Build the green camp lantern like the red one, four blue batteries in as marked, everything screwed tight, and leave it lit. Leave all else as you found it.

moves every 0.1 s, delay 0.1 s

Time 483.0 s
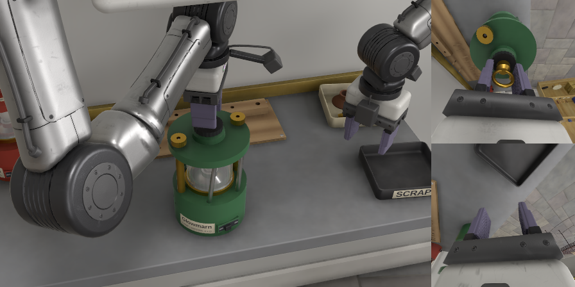C540 R566665447500600500579500439055e624565467 L494641435500600500463500407036e452610367

L501500501500557500500
L501500501500558500500
L502500501500558500500
L502500500500557500500e465501542
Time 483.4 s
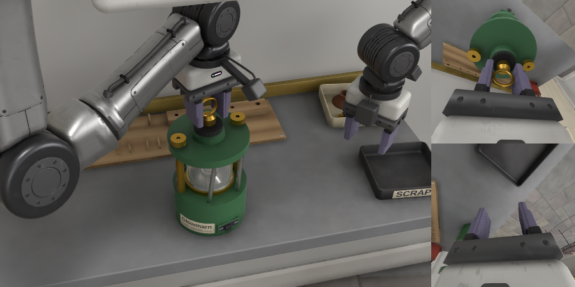C540 R566665447500600500579500439055e624565467 L494641435500600500406500466036e435613382

L502500500500557500500
L501500500500557500500
L501500499500557500500
L501500499500557501500
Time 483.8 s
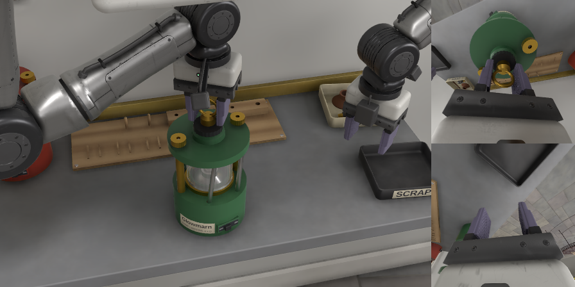C540 R566665447500600500579500439055e624565467 L495641435500600501412500547036e422612400

L501500499500557501500
L501500499500557500500
L501500499500557500500
L500500499500557500500
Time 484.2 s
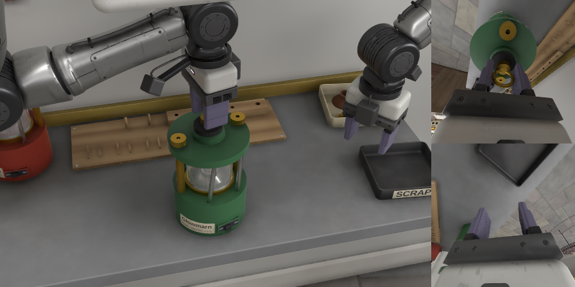C540 R566665447500600500579500439055e624565467 L495641435500600500477500597036e416607418

L500500499500557500500
L500500499500557500500e494479544
L500500499500557500500
L500500499500557500500
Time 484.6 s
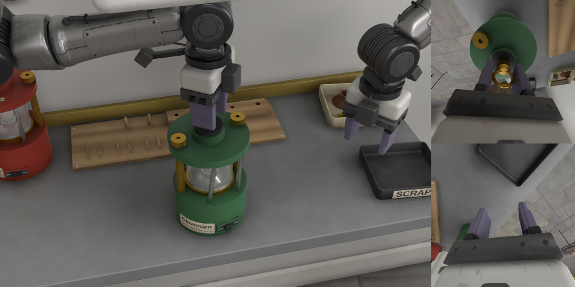C540 R566665447500600500579500439055e624565467 L495641434501600500557500582036e413598436

L500500500500556500500
L500500500500557500500
L500500500501557500500
L500500500501557500500
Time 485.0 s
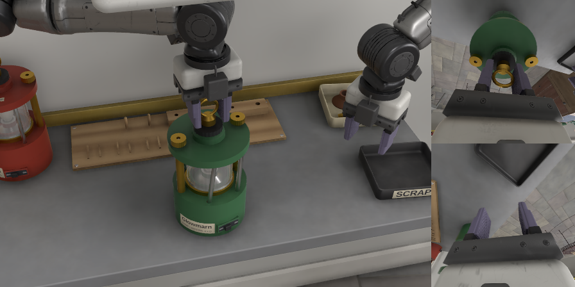C540 R566665447500600500579500439055e624565467 L494641434500600500599500512036e415588452

L500500500500557500500
L500500500500557500500
L500500501500557500500
L500500501500557500500
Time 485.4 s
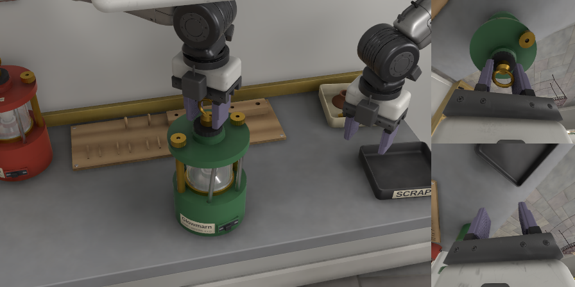C540 R566665447500600500579500439055e624565467 L494641434500600500576500435036e422575467

L501500501500557500500e524469526
L501500501500557500500
L501500501500553500500
L501500500500534500500
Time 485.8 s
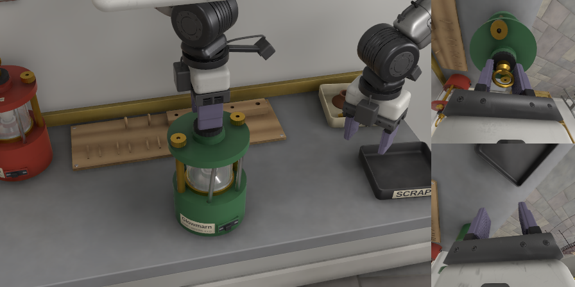C540 R566665447500600500579500439055e624565467 L494641435500600500502500400036e433561477

L501500500
hold
hold
hold
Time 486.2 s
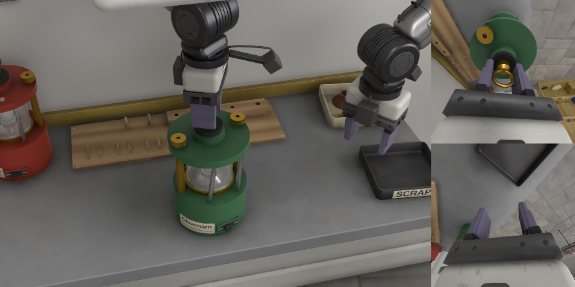C540 R566665447500600500579500439055e624565467 L494641435500600500482500402036e435559479

hold
L501500500500500500510
L501500500500500500508
hold
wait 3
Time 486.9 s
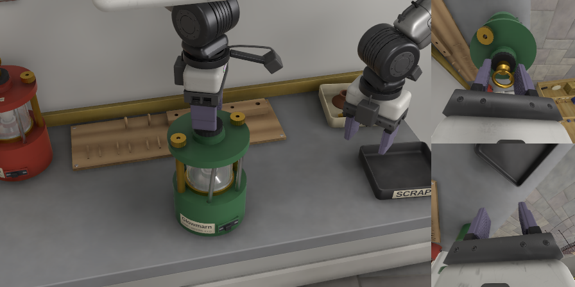C540 R566665447500600500579500439055e624565467 L494641435500600500482500402044e435559479

L500500500500488500504
L501500500500465500500e479523486
L501500499500449500500
L500500499500444500500
